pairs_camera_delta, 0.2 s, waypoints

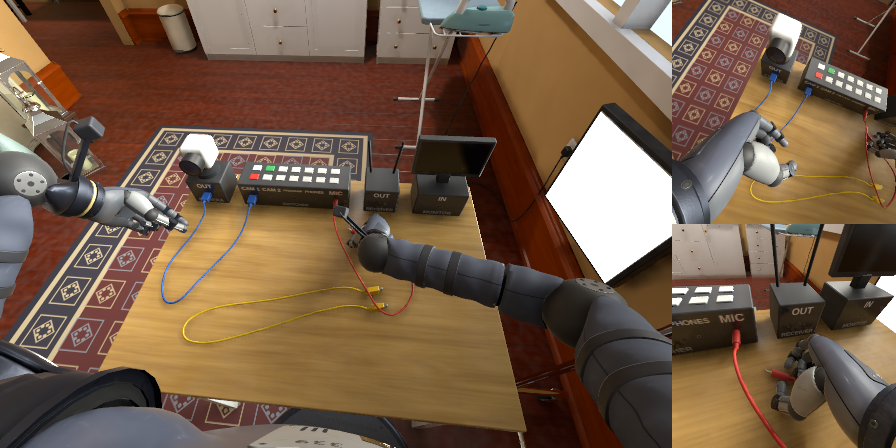R 56 28 776, -38 26 89, 62 -64 46, 12, tips 17 28 107, 17 66 108, 7 44 74, -10 40 66, -21 39 60. L -296 0 563, 74 49 46, 38 25 -89, 13, tips 15 -27 124, 15 -67 125, 6 -44 74, -10 -40 66, -21 -39 59. Base. Head 12 53. Camera 1409, -2 -59 -80

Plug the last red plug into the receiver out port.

R: position x=+0 y=+5 z=+8 rotation rx=+0.1 ry=+0.0 rz=+0.1 grip=+1 thumb thumb_x=+0 thumb_y=+0 thumb_z=+0 index index_x=+0 index_y=-1 index_z=+0 middle middle_x=+0 middle_y=+0 middle_z=+0 ring ring_x=+0 ring_y=+0 ring_z=-1 little little_x=+0 little_y=+0 little_z=+0 | L: position x=+1 y=+0 z=+0 rotation rx=+0.0 ry=+0.1 rz=+0.0 grip=+1 thumb thumb_x=+0 thumb_y=+0 thumb_z=+0 index index_x=+0 index_y=+0 index_z=+0 middle middle_x=+0 middle_y=+0 middle_z=+0 ring ring_x=+0 ring_y=+0 ring_z=+0 little little_x=+0 little_y=+0 little_z=+0 | base forward=+0 left=+0 turn_left=+0.0
